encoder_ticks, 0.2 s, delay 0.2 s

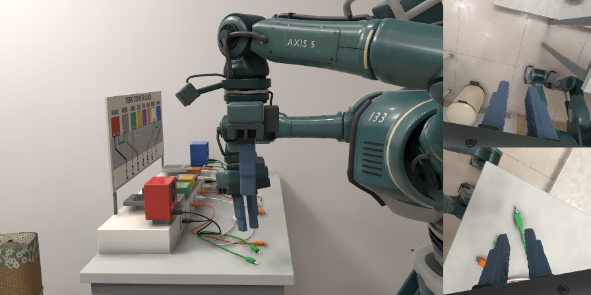R joints 89 17 -84 102 96 -90 -45, 380 17 83, -10 11 -99, 77 64 0, 20. L joints -24 116 46 111 120 -99 39, 364 330 242, 0 0 -100, 0 -100 0, 22. Torso joints 369. Base. Camera 336 993 392, 10 -99 -14, -100 -9 -3
3058,2242,1091,3206,3142,1025,1535,20,1776,3368,2577,3311,3408,926,2491,22,369,0,0,2048

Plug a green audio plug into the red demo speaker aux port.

2991,2253,1044,3202,3089,1102,1511,19,1776,3368,2577,3310,3409,926,2491,22,368,0,0,2048
